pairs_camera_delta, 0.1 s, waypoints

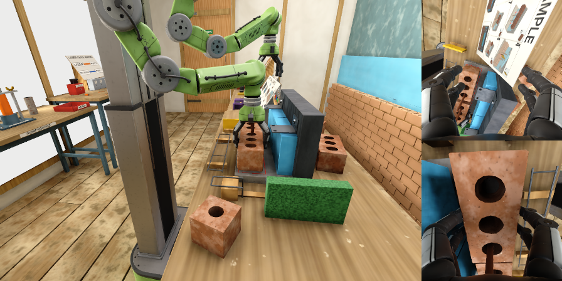R 153 9 780, 4 92 39, -98 -4 20, 84, tips 18 -51 147, 18 49 147, -18 49 147, -18 -51 147. L 292 -340 1052, 3 92 40, 99 -9 11, 106, tips 18 61 146, 18 -61 147, -18 -61 147, -18 61 147. Base. Camera 1167, -3 -92 -40

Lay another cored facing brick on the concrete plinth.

R: position x=+1 y=-3 z=-1 rotation rx=-0.1 ry=-1.8 rz=-0.6 grip=-15 thumb thumb_x=+0 thumb_y=+18 thumb_z=-1 index index_x=+0 index_y=-34 index_z=-5 middle middle_x=+0 middle_y=-33 middle_z=-5 ring ring_x=+0 ring_y=+35 ring_z=-5 | L: position x=-1 y=+0 z=+0 rotation rx=+0.0 ry=+0.0 rz=-0.1 grip=+1 index index_x=+0 index_y=+0 index_z=+0 middle middle_x=+0 middle_y=+0 middle_z=+0 ring ring_x=+0 ring_y=+0 ring_z=+0 | base forward=+0 left=+0 turn_left=+0.0
